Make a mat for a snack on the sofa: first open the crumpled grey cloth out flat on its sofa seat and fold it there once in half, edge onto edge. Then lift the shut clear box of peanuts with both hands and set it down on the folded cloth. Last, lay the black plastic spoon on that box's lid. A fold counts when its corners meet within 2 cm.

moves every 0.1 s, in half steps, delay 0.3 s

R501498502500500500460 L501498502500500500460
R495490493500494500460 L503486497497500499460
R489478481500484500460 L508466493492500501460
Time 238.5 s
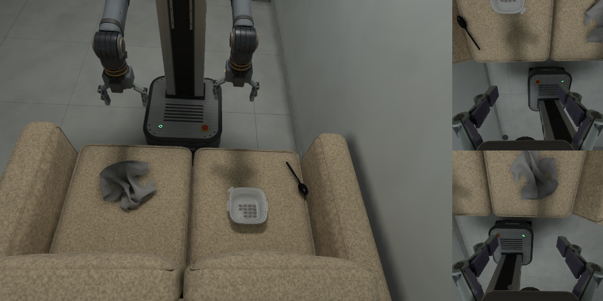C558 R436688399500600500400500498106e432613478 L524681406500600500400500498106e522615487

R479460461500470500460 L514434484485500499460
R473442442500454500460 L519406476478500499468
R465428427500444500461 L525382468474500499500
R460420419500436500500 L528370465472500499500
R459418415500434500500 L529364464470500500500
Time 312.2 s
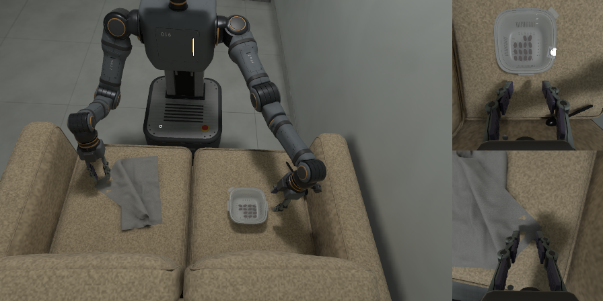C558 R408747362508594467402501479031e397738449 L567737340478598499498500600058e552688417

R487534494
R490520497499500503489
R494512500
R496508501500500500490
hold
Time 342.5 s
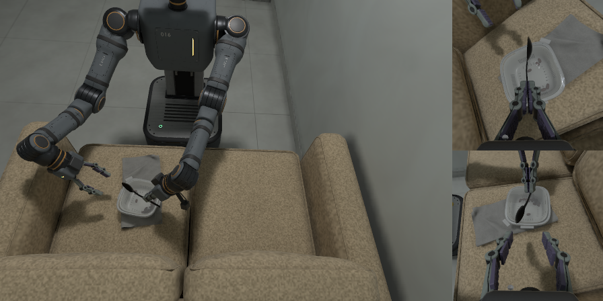C558 R415731347562578490484500401058e392717427 L455740340442581503543528586002e506698417

hold
L505496507
L506494506
L515480505
L525466504
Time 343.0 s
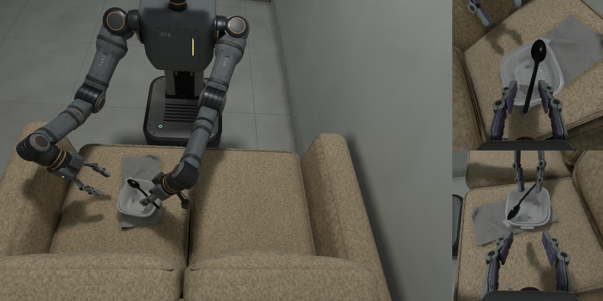C558 R415731347562578490484500401058e391717427 L455740340442582502542527586042e506700418

L535452502
L542444504
L552434509
L562428512
L569422515
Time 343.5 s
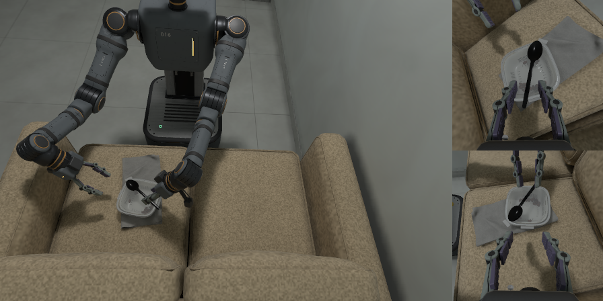C558 R415731347562578490484500401058e391717427 L458736340442582502542528587042e507701418

L572422517
L565432515
L552444513
L533464509
hold
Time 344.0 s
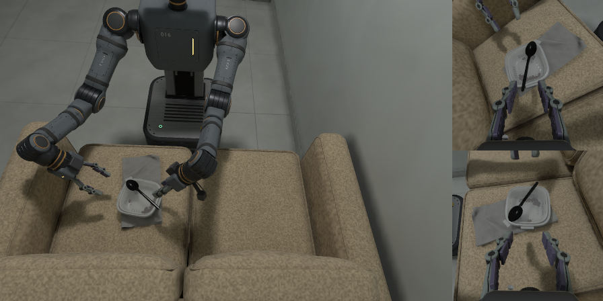C558 R415731347562578490484500401058e391717427 L469723342442582502542528587042e512702418

hold
L503496503
hold
hold
hold
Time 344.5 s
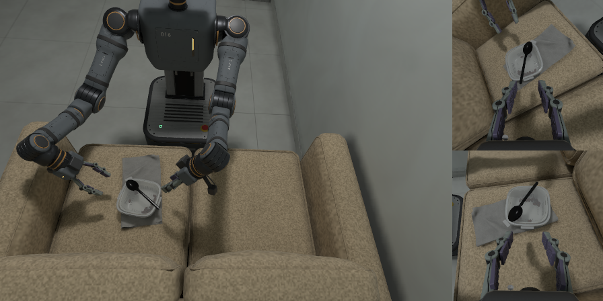C558 R415731347562578490484500401058e391717427 L475716343442582502542528587042e515702417

hold
hold
hold
hold
hold
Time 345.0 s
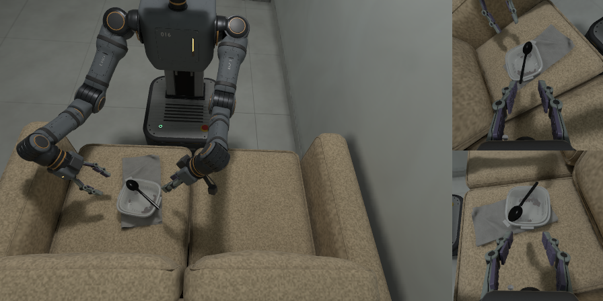C558 R415731347562578490484500401058e391717427 L476716343442582502542527587042e515702417

hold
hold
hold
hold
hold
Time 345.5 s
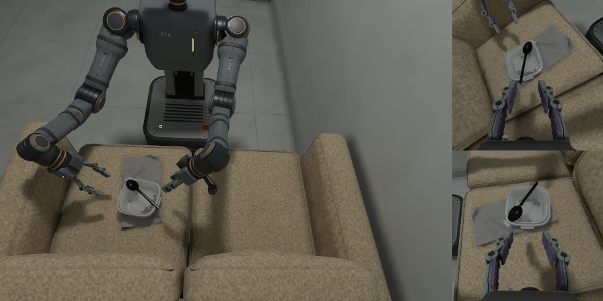C558 R415731347562578490484500401058e391717427 L476716343442582502542527587042e515702417

done
